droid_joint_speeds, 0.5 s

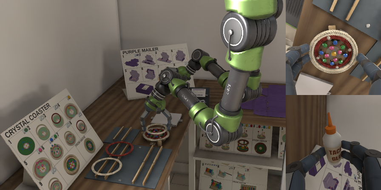R joints 37 2 108 31 -87 -57, 578 -382 933, 90 37 -21, 17 13 98, 26, tips 0 -22 145, 12 21 146, -12 22 146. L joints -38 8 105 -35 -93 -124, 473 -4 846, -1 0 -100, 89 45 -1, 92, tips 0 55 146, 12 -54 147, -12 -54 147. Torso joints 598. Base. Camera -30 1235 1546, 38 -84 -38, -92 -39 -5

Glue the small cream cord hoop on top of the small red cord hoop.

[0.00, 0.00, 0.00, 0.00, 0.00, 0.00, 0.91, 0.000, 0.000, 0.000, 0.000, 0.000, 0.000, 0.000, 0.000, 0.000, -0.02, 0.02, -0.14, 0.00, 0.08, 0.10, 0.39, 0.000, 0.000, 0.000, 0.000, 0.000, 0.000, 0.000, 0.000, 0.000, 0.000, 0.000, 0.000, 0.000]
